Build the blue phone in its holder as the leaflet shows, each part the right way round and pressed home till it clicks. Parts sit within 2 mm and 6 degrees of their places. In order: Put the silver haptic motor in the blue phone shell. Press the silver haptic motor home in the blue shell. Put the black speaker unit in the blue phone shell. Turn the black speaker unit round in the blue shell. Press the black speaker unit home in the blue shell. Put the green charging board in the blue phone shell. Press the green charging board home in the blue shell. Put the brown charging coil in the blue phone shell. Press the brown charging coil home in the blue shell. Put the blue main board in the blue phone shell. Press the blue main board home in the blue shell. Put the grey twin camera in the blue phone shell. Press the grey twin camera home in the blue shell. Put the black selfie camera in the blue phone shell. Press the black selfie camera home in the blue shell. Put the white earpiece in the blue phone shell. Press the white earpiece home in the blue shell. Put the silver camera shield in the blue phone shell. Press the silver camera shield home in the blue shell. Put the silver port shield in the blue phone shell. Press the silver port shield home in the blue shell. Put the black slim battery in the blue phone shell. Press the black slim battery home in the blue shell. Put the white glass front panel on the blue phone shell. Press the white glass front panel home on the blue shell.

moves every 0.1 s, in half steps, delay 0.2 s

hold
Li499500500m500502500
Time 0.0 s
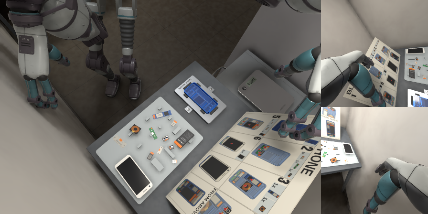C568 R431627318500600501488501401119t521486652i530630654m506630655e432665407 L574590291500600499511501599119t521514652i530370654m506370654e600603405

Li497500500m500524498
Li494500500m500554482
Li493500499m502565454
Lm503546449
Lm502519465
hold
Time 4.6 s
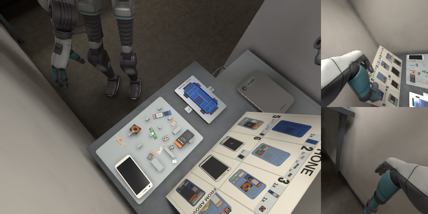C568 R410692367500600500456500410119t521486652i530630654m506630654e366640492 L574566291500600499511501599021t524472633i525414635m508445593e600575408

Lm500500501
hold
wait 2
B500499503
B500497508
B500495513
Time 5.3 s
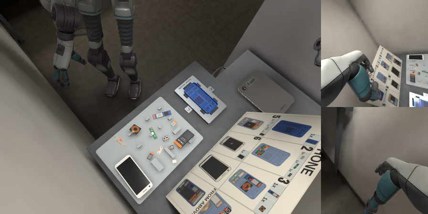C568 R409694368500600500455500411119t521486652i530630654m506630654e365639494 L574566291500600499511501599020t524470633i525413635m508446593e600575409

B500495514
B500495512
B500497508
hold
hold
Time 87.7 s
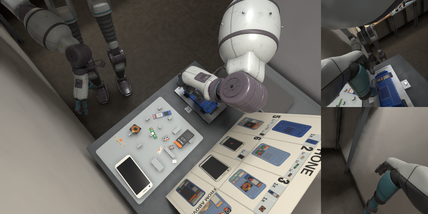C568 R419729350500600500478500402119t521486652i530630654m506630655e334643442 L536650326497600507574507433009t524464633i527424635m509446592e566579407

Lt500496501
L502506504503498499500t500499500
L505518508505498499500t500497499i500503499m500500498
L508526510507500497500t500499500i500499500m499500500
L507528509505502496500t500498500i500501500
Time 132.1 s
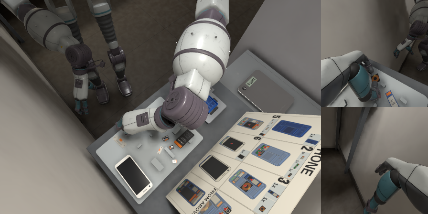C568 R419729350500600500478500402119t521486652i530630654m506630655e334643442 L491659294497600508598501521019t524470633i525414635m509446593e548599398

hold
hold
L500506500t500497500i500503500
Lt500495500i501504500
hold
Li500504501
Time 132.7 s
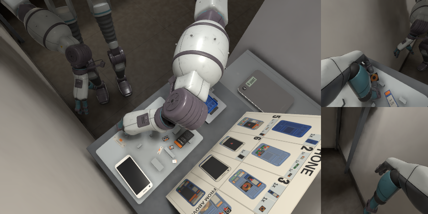C568 R419729350500600500478500402119t521486652i530630654m506630655e334643442 L491660294497600508598501521018t524469633i525416635m509446593e547600398

Li500504501
Lt500497500i500504500
Lt500501500i500500501
Lt500499499i500502499m500500499
Lt500497499i500504499m500500496
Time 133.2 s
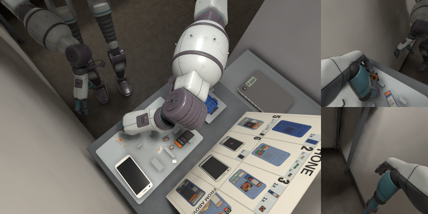C568 R419729350500600500478500402119t521486652i530630654m506630655e334643442 L491660294497600508598501521013t524466633i526420635m509446593e547600398

Lt501495498i501505498
Lm500500496
Lt500495499i501507498m500500496
Lm500500496
Lm500500496
hold
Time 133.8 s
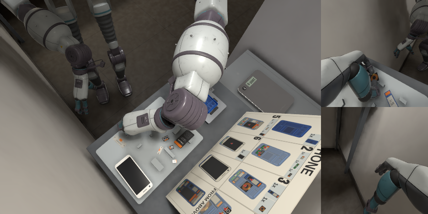C568 R419729350500600500478500402119t521486652i530630654m506630654e334643442 L491660294497600508598501521012t524465633i526420635m509446586e547600398

Lm500500496
L502502501
L502494501m500499497
L504482500
L508468502500494500500
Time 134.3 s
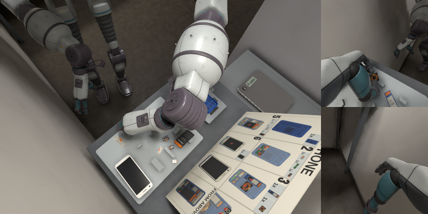C568 R419729350500600500478500402119t521486652i530630654m506630654e334643442 L491660294497600508598501521012t524465633i526420635m509446581e548600398

L522464511500474500500e533484534
L539472521502454501500
L555484528500440500500m500499499
L560496531500434500500
L562502532500432500500
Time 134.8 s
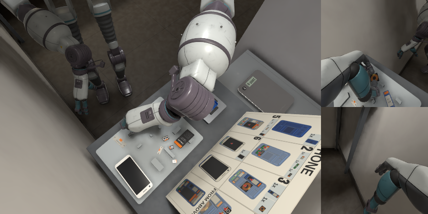C568 R419729350501600500478500402119t521486652i530630654m506630654e334643442 L496653297496600508591500541013t524466634i526421635m509445580e556597409

L561502530499430502500
L561502530497430501500
L560502531498430499500
L560502531498430499500
L560502531500430500500
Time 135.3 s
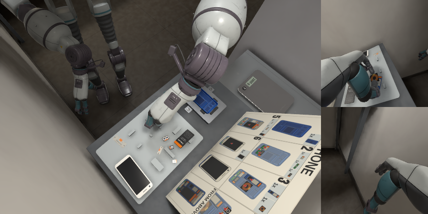C568 R419729350501600500478500402119t521486652i530630654m506630654e334643442 L512653304492600504552501585013t524466634i526421635m509444579e565596432

L560502531500432500500
L560502531499432497500
L561502530499430497500
L561504530499430497500
L561502530501430498500
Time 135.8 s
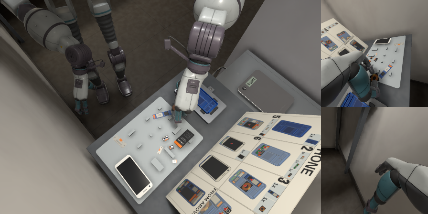C568 R419729350501600500478500402119t521486652i530630654m506630654e334643442 L527652311491600499495501600013t524466634i526421635m509444579e566598449

L559504530502430497500
L555504528502434497500e483524513
L548506524502442497500
L538506518502456497500
L525506513502470497500
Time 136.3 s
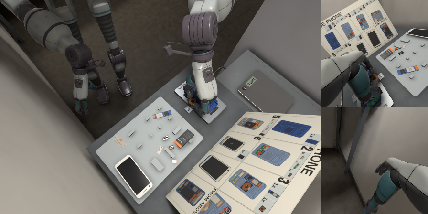C568 R419729350500600500478500402119t521486652i530630654m506630654e334643442 L541653318492600494441500581013t524466634i526421635m509444579e563603455

L514506508502484497500
hold
L502502501501498498500
hold
hold
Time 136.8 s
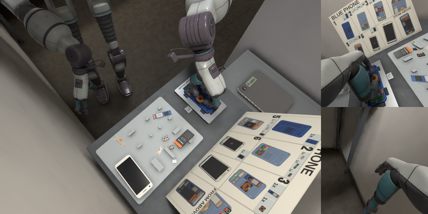C568 R419729350500600500478500402119t521486652i530630654m506630655e334643442 L546654321495600493427501568013t524466634i526421635m509444579e561605455

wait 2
L500504500t501494497i501505498
L499508502
L499514502
L499514502
L500512500
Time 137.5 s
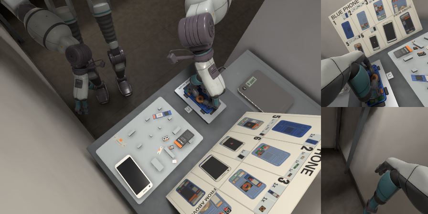C568 R419729350500600500478500402119t521486652i530630654m506630654e334643442 L546655321495600493427501568013t525466633i526420636m509444579e561606455

L500506500
L500504500500498500500
hold
hold
hold
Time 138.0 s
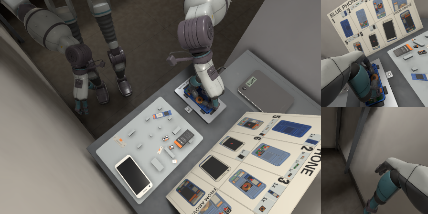C568 R419729350500600500478500402119t521486652i530630654m506630655e334643442 L546657321495600493426501567013t525465633i526420636m509444579e560607455

Lt500496498i500504498
L500496500t500499499i500502499
L500492500t500501500i500499500
L500484500
L500478500t500502500i500499500
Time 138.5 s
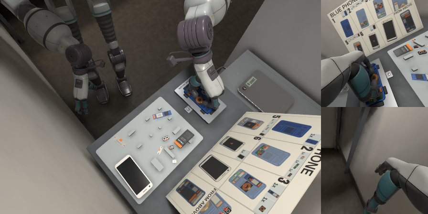C568 R419729350500600500478500402119t521486652i530630654m506630654e334643442 L546656321495600493426501567013t525466633i526420636m509444579e560607455

L499470502t500503500i500496500m500501505
L494468506503500502500t500506501i499493500m500500507
L486468512508502502500t500509502i499490500m500500507
L477474519514502504500t498510506i498490504m500500507e511486486
L471484525519502504500t496510511i497490509m500501506
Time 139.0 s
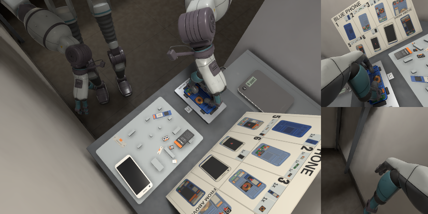C568 R419729350500600500478500402119t521486652i530630654m506630654e334643442 L545649322494600495426499568024t524473634i525412636m509444585e562605454

L470492526519500504500t496510514i497490513m500501505
L471496525514500504500t499508512i498494513
L477498523510500503500t502510508i499492509
L483498518t502506504i500494505
L489500510t502503501i500496501
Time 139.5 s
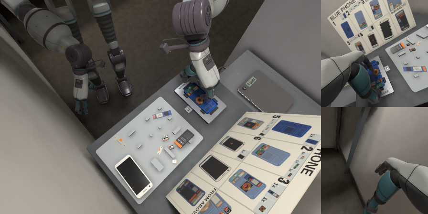C568 R419729350500600500478500402119t521486652i530630654m506630655e334643442 L538647329491599507427489567047t522489652i521396653m509446592e562604452

Lt501501500
Lt500501500
L500500500t498501500
Lt498500500
hold
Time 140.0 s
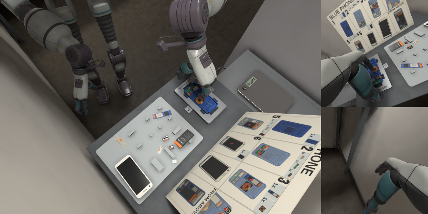C568 R419729350500600500478500402119t521486652i530630654m506630654e334643442 L537647330491599508427488567053t521492653i521392654m509446592e562604452

hold
L500510500
L499518497501500498500
L498520499
L499512497
L500510500
L498512499
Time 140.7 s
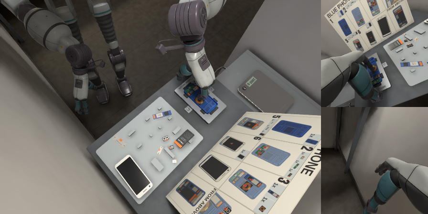C568 R419729350500600500478500402119t521486652i530630654m506630654e334643442 L537650330492599509427488567053t521492653i521392654m509446592e561605452

L499514502
L499520502
L498522503i501499501
L498524503
L498524503i501498501
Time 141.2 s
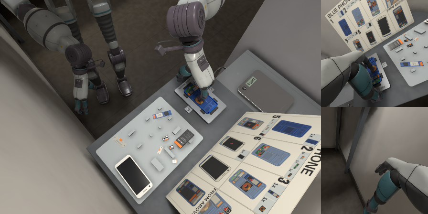C568 R419729350500600500478500402119t521486652i530630654m506630654e334642442 L536651330493600506427491567053t521492653i520393654m509446592e561606453

L499524502
Li502498500
hold
hold
L499502502i502498501
L498482499508504507500
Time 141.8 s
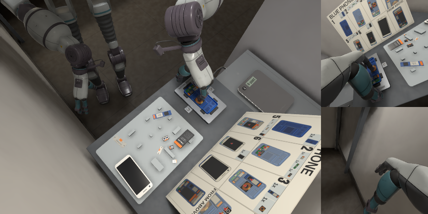C568 R419729350500600500478500402119t521486652i530630654m506630654e334643442 L536651330494600505426492567053t521492653i521393654m509446592e561606453

L494466490507520509500e521474489
L490456482503538507500i500501500
L483470478500554507500
L479490476500562507500i499501500
L479500473500566507500
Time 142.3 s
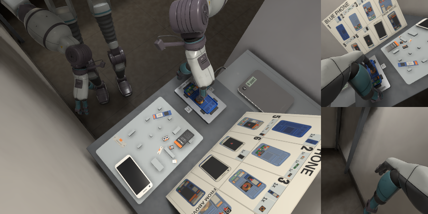C568 R419729350500600500478500402119t521486652i530630654m506630654e335643442 L535645328493599509439488579054t521492653i522391655m509446592e565600452

L479502473500566507500
L479502473499566509500
L479502473499566509500
L479502473502566508500
L477500472503566507500
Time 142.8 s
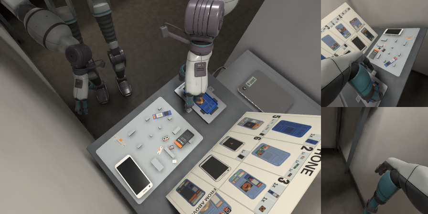C568 R419729350500600500478500402119t521486652i530630654m506630654e335643442 L529645322495599514492485599053t521492653i522392655m509446592e568595447

L477502472503566507500
L477502472503566507500
L475502471503568507500
L477500472504566505500
L476502474505566503500
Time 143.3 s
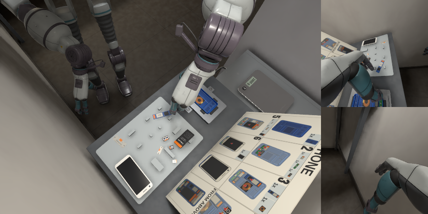C568 R419729350500600500478500402119t521486652i530630654m506630654e335643442 L524645315500598519547484587053t521492653i522392655m509446592e567594433

L476502474505566503500
L474502473506566501500
L477500472506564501500
L478500475507560500500
L480500479505552499500
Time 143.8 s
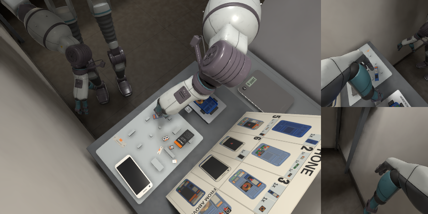C568 R419729350500600500478500402119t521486652i530630654m506630655e335643442 L518645309509598519587483546053t521492653i522392655m509446592e560594413

L483502485505540499500
L490500489503528499500
L496500495503516499500
hold
hold
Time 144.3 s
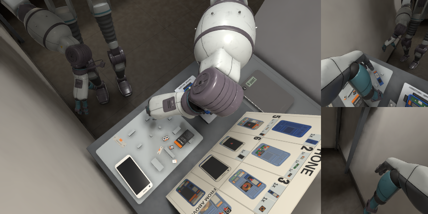C568 R419729350500600500478500402119t521486652i530630654m506630655e335643442 L514645304517597518598481511053t521492653i522392655m509446592e555592401

hold
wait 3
L500516500
L498530499500498500500
L497536501
L498528499
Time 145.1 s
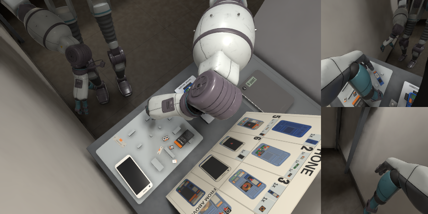C568 R419729350500600500478500402119t521486652i530630654m506630654e334643442 L514647304517597518598481510053t521492653i522392655m509446592e554593401

L500520500e501500503
L502516501
L506508501
L510508503
L518506506i500501499
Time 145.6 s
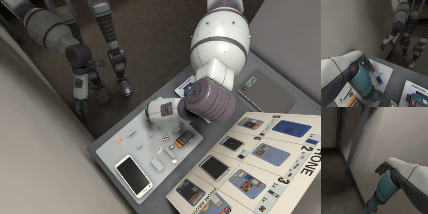C568 R419729350500600500478500402119t521486652i530630654m506630654e334643442 L514652304517597518598481510053t521492653i522391655m509446592e554594401

L524506507
L527506509i500505500
L527506509
L524506507i500506501
L518504506i501507501
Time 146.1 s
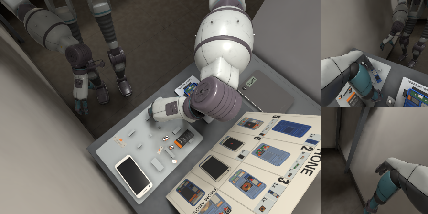C568 R419729350500600500478500402119t521486652i530630654m506630654e334643442 L518652305516597518598482510055t521492653i521388654m509446592e555593403

L508500502i501508501
L502492501i501508501
L500480500
L500466500i500499500
L500466500i500496500
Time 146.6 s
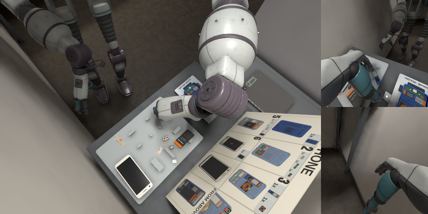C568 R419729350500600500478500402119t521486652i530630654m506630654e334643442 L521651306516597518598482510051t521492653i522396655m509446592e556592404

L500472500
hold
L501494498
hold
hold
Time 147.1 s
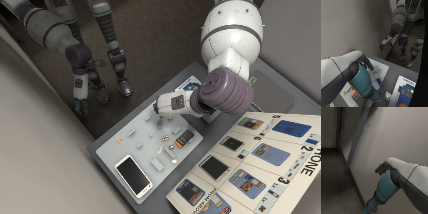C568 R419729350500600500478500402119t521486652i530630654m506630654e334643442 L521645306517597518598481510053t521492653i522393655m509446592e557591403

hold
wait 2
L502498501499490502500t500497500i500501500
L502496501499478502500t501495498i500505497
L505498503496464502500t501491492i500508492
L507504504493452503500t502489484i501509487
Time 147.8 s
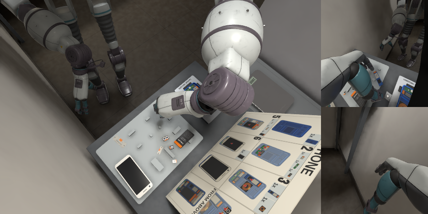C568 R419729350500600500478500402119t521486652i530630654m506630654e334643442 L521645306516597519597481515051t521491653i522393655m509446592e558591405

L510510506492440505500t502490483i503509484
L510510506491434507500t502493488i503509488e524514577
L510510506491432504500t501493495i502509494
L510508506489432503500t500491498i501509499
L508510507488432500500t499492499i500505500
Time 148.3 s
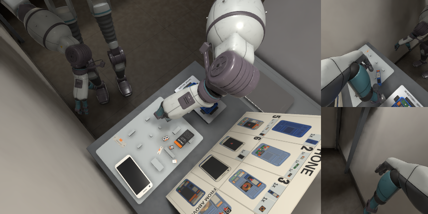C568 R419729350500600500478500402119t521486652i530630654m506630655e334643442 L522646307503598519580486558027t525475634i525410635m509445592e563594420

L508510507488432500500i501505500
L508510507489432498500t500499500i500504500
L507510509489432498500
L505510508489432496500t500499500i500502500
L505510508490432494500t500497500
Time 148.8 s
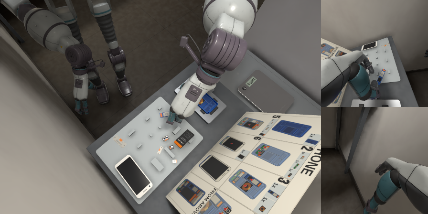C568 R419729350501600500478500402119t521486652i530630654m506630654e334643442 L524648308495599510534492594014t524467633i526419635m509446592e565598437

L506510506490438494500t501500500
L504508505492444493500t500499499i500503499m500500499
L502508504494456494500t500499500i500501500m500500501
L502506501496470495500t500499500m500500501
L502504501498484496500t500498500i500502500m500500499
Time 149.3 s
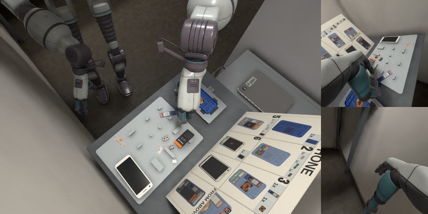C568 R419729350500600500478500402119t521486652i530630654m506630655e334643442 L525650309495600500482499598011t524465633i526422635m509446592e560606444

Lt500498500i500499500m499500500
hold
Lm500500501
hold
hold
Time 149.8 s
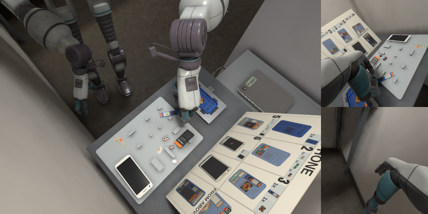C568 R419729350500600500478500402119t521486652i530630654m506630654e334643442 L526651309497600498472501596009t524462633i526421635m508446593e559608444

hold
L492514498501500503500
L489526496500502507500
L486534496499502509500
L493530496
L494526499498500503500
L498522499
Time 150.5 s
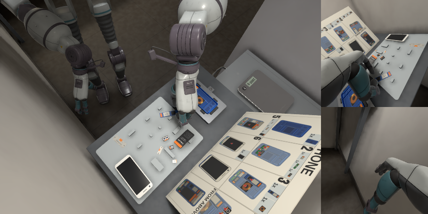C568 R419729350500600500478500402119t521486652i530630654m506630654e334643442 L523655308493600498473500596009t524462633i526421635m509446593e557610444

L500516500
L500514500
hold
hold
Lt500499501i500501501
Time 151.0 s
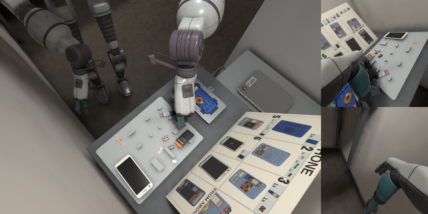C568 R419729350500600500478500402119t521486652i530630654m506630654e334643442 L523660308492600497473500596009t524462633i526421635m509446593e556611445

Lt500496501i500504501
hold
Lt500496500i501505500
Lt500497500i501505500
Lt500497500i501505500
Lt500502500i499500500
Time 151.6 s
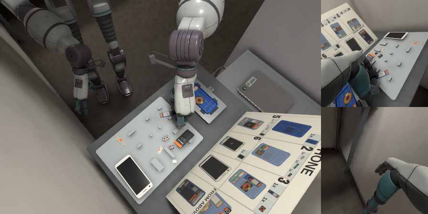C568 R419729350500600500478500402119t521486652i530630654m506630654e334643442 L523660308492600497473501596003t524459633i527425635m509446593e556611445

Lt500498498i500503498m500500499
Lt501495497i501506497m500501496
Lt501492496i501508496
Lt501492497m500500496
Lt501491497i502509497m500500496
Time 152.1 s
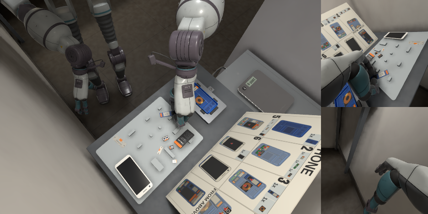C568 R419729350500600500478500402119t521486652i530630654m506630655e334643442 L523660308492600497473501596003t524459633i527426635m509446590e556611445

Lm500500496
Lm500500496
L499506502
Lm500500496
L499504502
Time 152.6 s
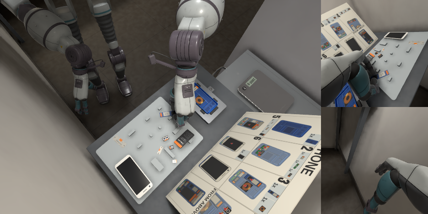C568 R419729350500600500478500402119t521486652i530630654m506630655e334643442 L523659308492600497473501596002t524459633i528427636m509446584e556611445

L499500502m500499497
L499488502
L499474502
L505460503500488500500i501508495m500499499
L513458510500468500500
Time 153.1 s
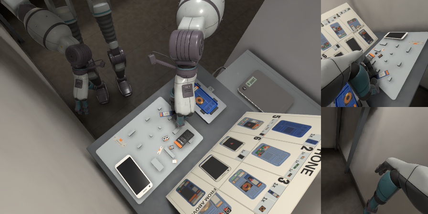C568 R419729350500600500478500402119t521486652i530630654m506630654e334643442 L523658308492600497473500596003t524459634i528427636m509445580e556611445

L518468520501450498500
L521484524501440498500e473528498
L522498525501434498500e465536493
L525502524501432498500e460538485
L524504526503430499500e455540478
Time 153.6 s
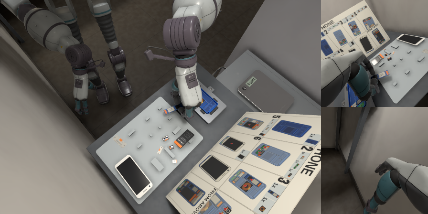C568 R419729350500600500478500402119t521486652i530630654m506630655e334643442 L527651312493600494441500581003t524459634i527427635m509444579e552615445

L524502526504430498500
L525502524502430497500
L523502523502432497500
L523502523504430498500
L522502525504430498500e452526455
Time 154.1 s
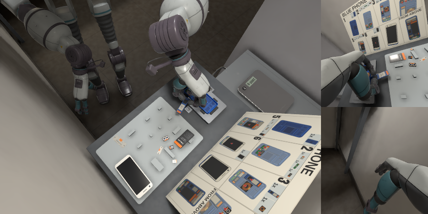C568 R419729350500600500478500402119t521486652i530630654m506630655e334643442 L534651318496599491406500534003t524459634i527427635m509444579e540625440

L515498509501444498500e426540456
L507490492498468496500e379564460
L500496496501484498500e332582465
L502508515505486499500e332570477
L506514522507486497500e390540485
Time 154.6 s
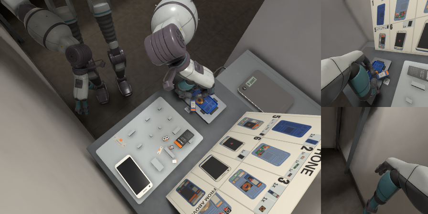C568 R419729350500600500478500402119t521486652i530630654m506630655e334643442 L538649320500599489400499491003t524459634i527427635m509444579e516638431

L505510515503488495500
L506504506502490497500
L505502503501490498500
L503500502501490498500e481502489
L502502504501490498500
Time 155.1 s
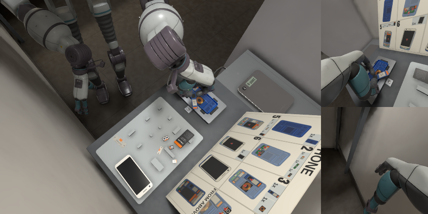C568 R419729350500600500478500402119t521486652i530630654m506630654e334643442 L540651324501600492402500481003t524459634i527427635m509444579e501643428

L502500504501490498500e473504486
L505500503500488500500
L503500502500490500500e470504484
L507500504500484500500e455504478
L512502512501468498500e409504453
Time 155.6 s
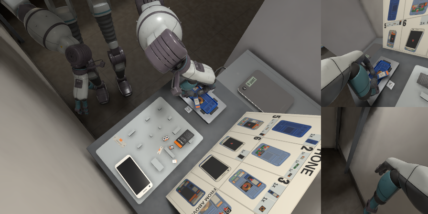C568 R419729350500600500478500402119t521486652i530630654m506630655e334643442 L541651324502600492404500471003t524459634i527427635m509444579e495644425

L518502517501450498500e381496426
L518504517501444498500e381484415
L518504517501444498500e404474419
L514506515502456497500e431474436
L512506512502468497500e458480454
